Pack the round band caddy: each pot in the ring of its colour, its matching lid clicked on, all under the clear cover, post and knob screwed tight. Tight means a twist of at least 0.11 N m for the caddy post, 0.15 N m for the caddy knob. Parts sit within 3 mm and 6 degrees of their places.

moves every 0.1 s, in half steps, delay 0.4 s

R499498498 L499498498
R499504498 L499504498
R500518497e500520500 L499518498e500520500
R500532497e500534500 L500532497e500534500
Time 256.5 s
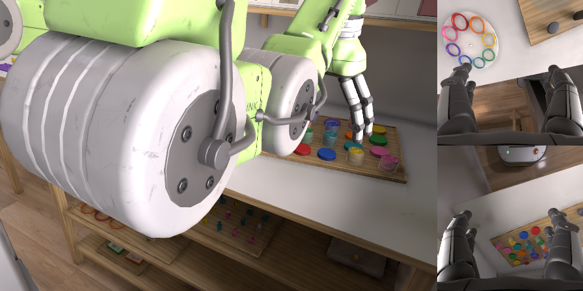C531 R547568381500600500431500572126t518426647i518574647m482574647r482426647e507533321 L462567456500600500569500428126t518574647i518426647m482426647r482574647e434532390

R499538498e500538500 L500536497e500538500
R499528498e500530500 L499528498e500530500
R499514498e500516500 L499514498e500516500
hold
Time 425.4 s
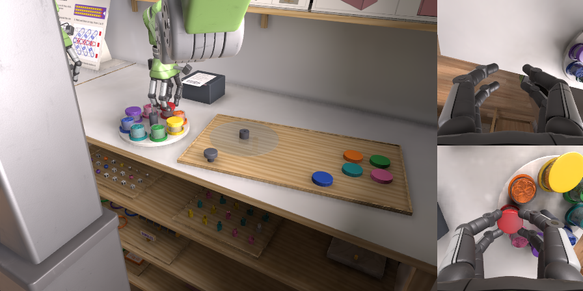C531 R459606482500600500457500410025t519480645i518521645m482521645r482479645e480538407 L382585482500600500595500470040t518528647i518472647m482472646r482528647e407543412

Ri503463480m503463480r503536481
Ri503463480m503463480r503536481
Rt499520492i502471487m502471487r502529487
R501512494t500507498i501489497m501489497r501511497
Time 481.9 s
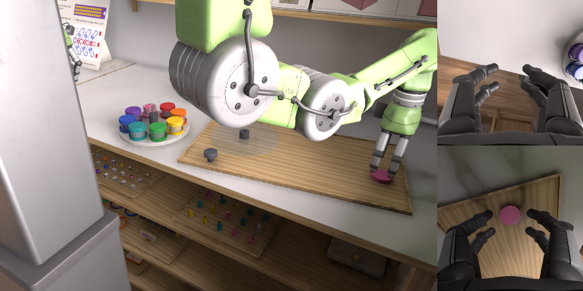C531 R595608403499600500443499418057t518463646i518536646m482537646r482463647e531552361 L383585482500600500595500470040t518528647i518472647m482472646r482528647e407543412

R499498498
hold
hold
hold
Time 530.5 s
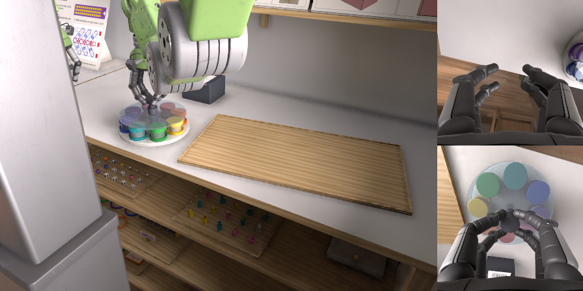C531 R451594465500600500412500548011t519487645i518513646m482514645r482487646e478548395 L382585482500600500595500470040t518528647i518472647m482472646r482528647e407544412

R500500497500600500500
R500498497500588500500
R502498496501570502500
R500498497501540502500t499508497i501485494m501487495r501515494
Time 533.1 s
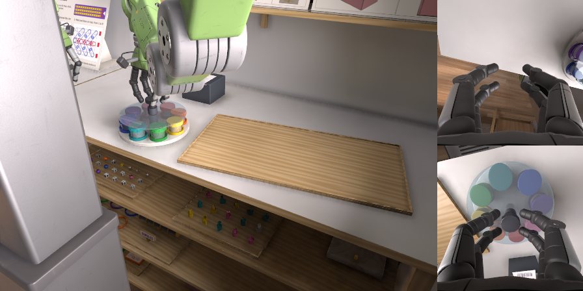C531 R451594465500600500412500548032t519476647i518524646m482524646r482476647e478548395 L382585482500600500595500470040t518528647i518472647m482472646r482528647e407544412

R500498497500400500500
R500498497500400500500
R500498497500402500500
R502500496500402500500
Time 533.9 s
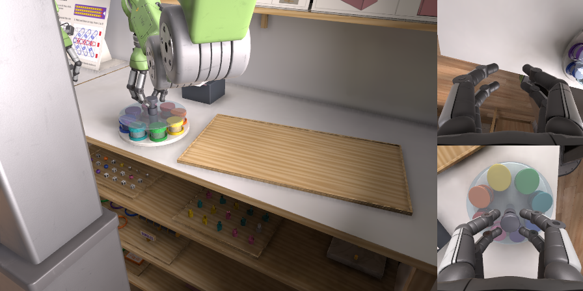C531 R451594465500600500448500415032t519476647i518524646m482524646r482476647e478545395 L382585482500600500595500470040t518528647i518472647m482472646r482528647e407544412

R500500497502400499500
R500498497502402499500
R500498497500402500500
R500498497500404500500
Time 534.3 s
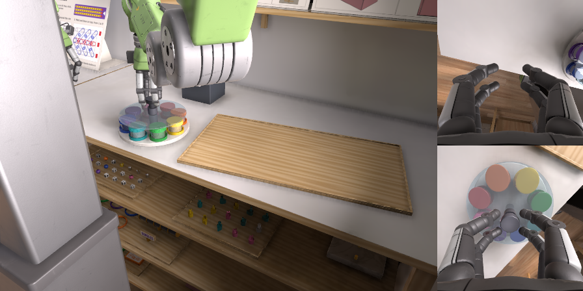C531 R451594465500600500521500402032t519476647i518524646m482524646r482476647e479543394 L382585482500600500595500470040t518528647i518472647m482472646r482528647e407544412

R502498499500414500500
R502498496500430500500
R502498496501460502500
R500498497501486502500
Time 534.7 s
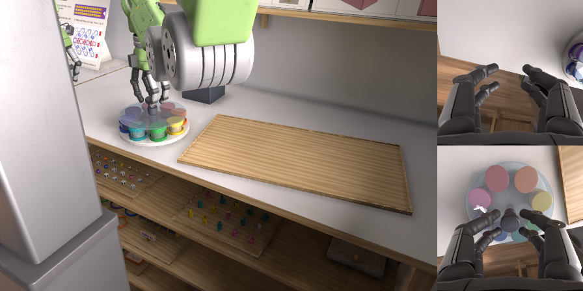C531 R451594465500600500582500443032t519476647i518524646m482524646r482476647e479541394 L382585482500600500595500470040t518528647i518472647m482472646r482528647e407544412

hold
hold
Rt499503500i500498500m500498500r500503500
Rt499509500i500492500m500493500r500509500
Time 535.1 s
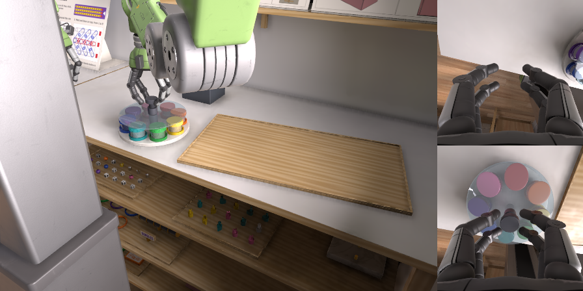C531 R451594465500600500596500473032t519476647i518524646m482524646r482476647e479540393 L382585482500600500595500470040t518528647i518472647m482472646r482528647e407544412

Rt500511500i500489500m500489500r500511500
Rt500505500i500490500r500505500
Rt500500499i500495500m500496500r500505500
Rt500504498i500497498m500497498r500505498
R500498497t500509497i500492496m500491496r500512495
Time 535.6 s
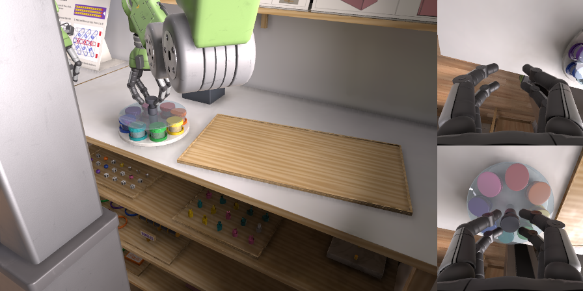C531 R451594465500600500596500473022t518482647i518520646m482520646r482481647e479540394 L382585482500600500595500470040t518528647i518472647m482472646r482528647e407544412

Rt500513496i500486494m500485494r500517493
Rt500512496i500485494m500485494r500517493
R502500496i500485494
R503502498500504500500
R503502498500530500500
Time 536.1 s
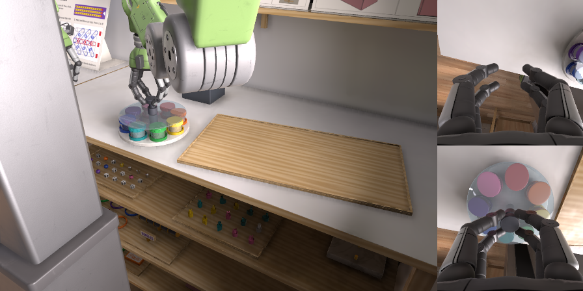C531 R451594465500600500596500473013t519486646i518515646m482515646r482486646e479540394 L382585482500600500595500470040t518528647i518472647m482472646r482528647e407545412

R502502496500558500500
R500502497500580500500
R500502497500596500500
R502502496500602500500
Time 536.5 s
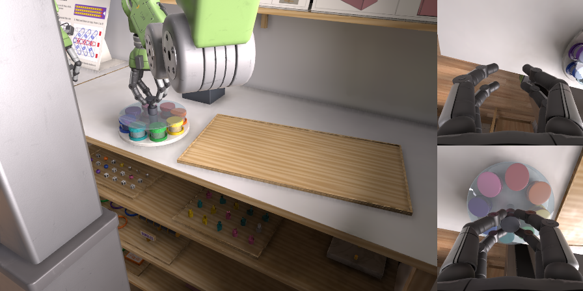C531 R451594465500600500595500469010t519488646i518514646m482514646r482487646e479540394 L382585482500600500596500470040t518528647i518472647m482472646r482528647e407544412

R502502496500604500500
R502502496499604498500
R502502496497602500500
R500502497500602500500
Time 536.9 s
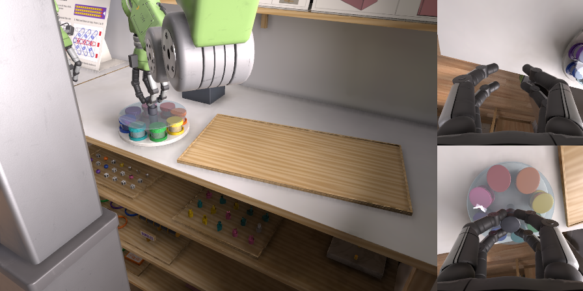C531 R451594465500600501558501418010t519488646i518514646m482514646r482487646e479543394 L382585482500600500595500470040t518528647i518472647m482472646r482528647e407545412

R502500496500604500500
R502500496500604500500
R500502497500604500500
R500500497500602500500
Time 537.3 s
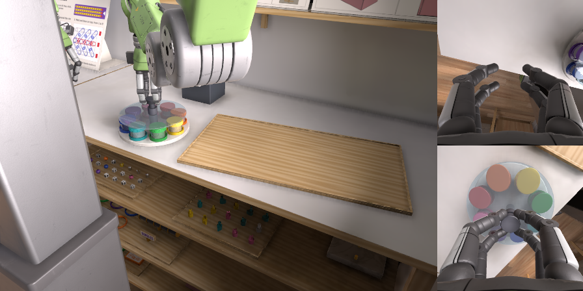C531 R451594465500600500484500401010t519488646i518514646m482514646r482487646e478545394 L382585482500600500595500470040t518528647i518472647m482472646r482528647e407545412

R500500497500602500500
R500500497500604500500
R500500497500602500500
R500500497500602500500
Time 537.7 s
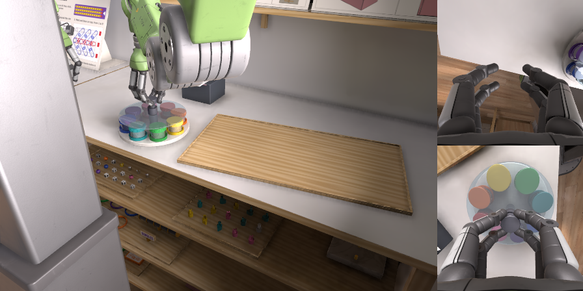C531 R451594465500600500419500442010t519488646i518514646m482514646r482487646e478546395 L382585482500600500595500470040t518528647i518472647m482472646r482528647e407544412

R500500497501604502500
R500500497501604502500
R500500497500600500500
R500500497500590500500t499510496i501486494m501486494r501514494
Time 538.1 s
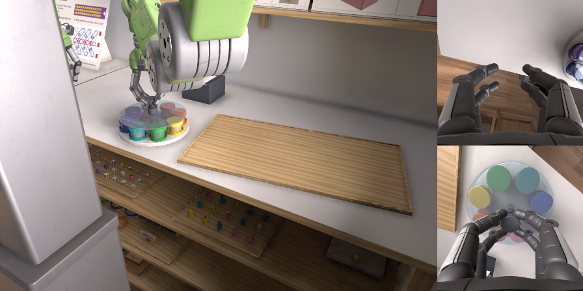C531 R451594465501600500401501516010t519488646i518514646m482514646r482488646e478548395 L382585482500600500595500470040t518528647i518472647m482472646r482528647e407545412

R500500497500572500500
R502500499500542500500i501487494m501486494r501513494
Ri501487494m501485494r501513494
Ri501488495m501486494r501513494
